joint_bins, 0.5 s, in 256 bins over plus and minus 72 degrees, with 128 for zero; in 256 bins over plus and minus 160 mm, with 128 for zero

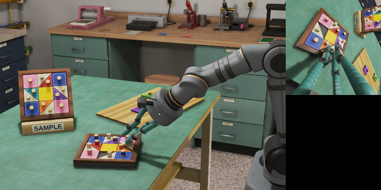R joints -92 83 0 118 -28 20 111, 523 197 56, 72 0 -69, 69 3 72, 16. Torso joints 536. Camera 7 1317 641, 36 -87 -34, -93 -38 -2

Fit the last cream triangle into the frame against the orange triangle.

127 130 130 131 124 123 134 1 128
